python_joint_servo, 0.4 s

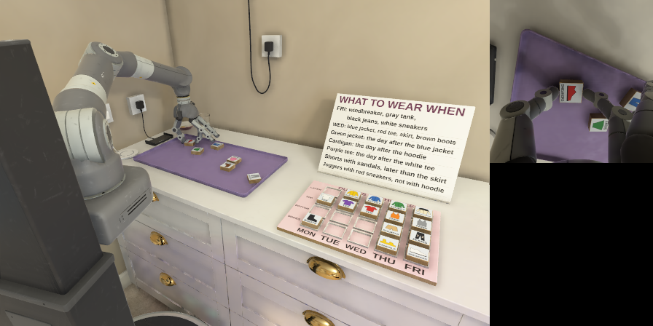R joints -34 71 -52 61 27 82 52, 761 115 30, 0 -3 -100, 3 -100 3, 44, tips 0 -36 176, 30 124 157, 0 32 178, -30 124 157. Torso joints 733. Base. Camera -382 -500 533, 85 26 -45, 27 -96 -4
arm.servo_j([-0.588, 1.236, -0.903, 1.064, 0.472, 1.428, 0.907])
arm.gripper.move(0.044)
arm.move_thumb(0.000, -0.036, 0.176)
arm.move_index(0.030, 0.124, 0.157)
arm.move_middle(0.000, 0.032, 0.178)
arm.move_ring(-0.030, 0.124, 0.157)
torso.move(0.733)
base.move(0.000, 0.000, 0.000)

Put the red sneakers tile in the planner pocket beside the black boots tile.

arm.servo_j([-0.589, 1.230, -0.904, 1.065, 0.467, 1.433, 0.906])
arm.gripper.move(0.026)
arm.move_thumb(0.000, -0.032, 0.175)
arm.move_index(0.030, 0.120, 0.161)
arm.move_middle(0.000, 0.028, 0.177)
arm.move_ring(-0.030, 0.120, 0.161)
